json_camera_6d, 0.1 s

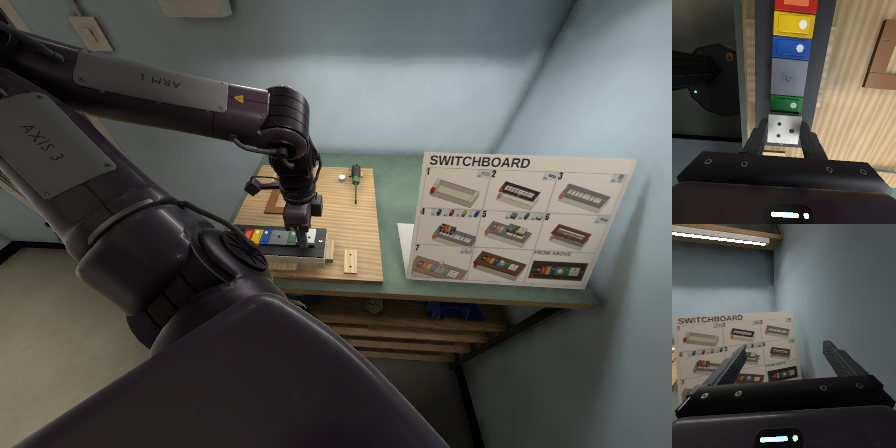R 443 90 214, 36 -63 69, 93 18 -32, 110. L -74 25 538, 0 68 73, 7 -73 68, 43. Base. Head 50 47. Camera 1365, 0 -68 -73
{"right": {"position": [0.443, 0.090, 0.214], "rotation": [-0.076, -0.752, -0.654, 0.931, 0.181, -0.316], "gripper": 0.110}, "left": {"position": [-0.074, 0.025, 0.538], "rotation": [-0.998, -0.050, 0.043, 0.066, -0.729, 0.681], "gripper": 0.043}, "base": [0.000, 0.000, 0.000], "head": [0.881, 0.820]}

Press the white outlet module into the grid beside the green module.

{"right": {"position": [0.443, 0.090, 0.214], "rotation": [-0.078, -0.752, -0.654, 0.931, 0.180, -0.317], "gripper": 0.110}, "left": {"position": [-0.075, 0.033, 0.547], "rotation": [-0.998, -0.049, 0.045, 0.066, -0.729, 0.681], "gripper": 0.033}, "base": [0.000, 0.000, 0.000], "head": [0.881, 0.820]}
